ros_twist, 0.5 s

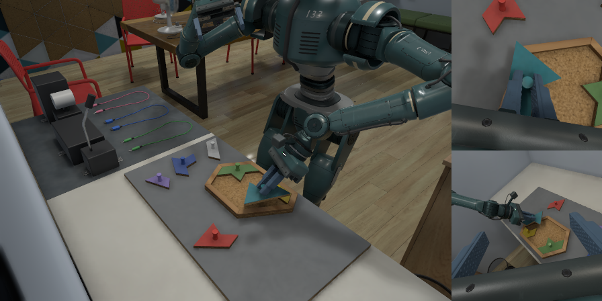R 355 -79 409, 44 80 -41, 81 -55 -20, 110. L 474 226 90, 57 -26 -78, -41 -91 0, 13. Base. Camera 953 653 653, -52 -63 -57, -76 65 -2

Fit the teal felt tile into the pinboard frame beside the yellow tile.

right_twist: {linear: {x: 0.000, y: 0.000, z: 0.000}, angular: {x: 0.00, y: 0.00, z: 0.00}}
right_gripper: {position: 0.110}
left_twist: {linear: {x: -0.015, y: -0.023, z: -0.002}, angular: {x: 0.00, y: 0.00, z: -0.29}}
left_gripper: {position: 0.000}
cmd_vel: {linear: {x: 0.000, y: 0.000}, angular: {z: 0.000}}
